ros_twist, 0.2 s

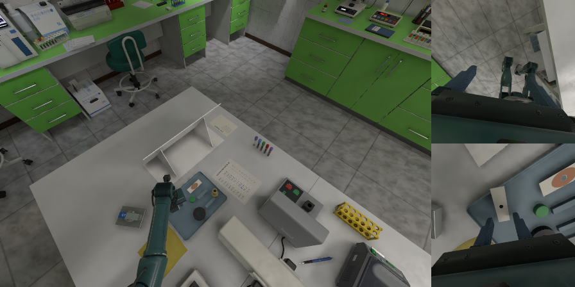R 480 -541 28, -1 -1 -100, 36 -93 0, 42. L 326 243 313, 0 0 -100, 0 -100 0, 110. Base. Camera 257 -692 860, 55 -7 -84, -10 -99 1

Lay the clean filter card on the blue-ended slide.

right_twist: {linear: {x: 0.001, y: -0.006, z: -0.035}, angular: {x: 0.03, y: -0.03, z: -0.18}}
right_gripper: {position: 0.042}
left_twist: {linear: {x: 0.000, y: 0.000, z: 0.000}, angular: {x: 0.00, y: 0.00, z: 0.00}}
left_gripper: {position: 0.110}
cmd_vel: {linear: {x: 0.000, y: 0.000}, angular: {z: 0.00}}
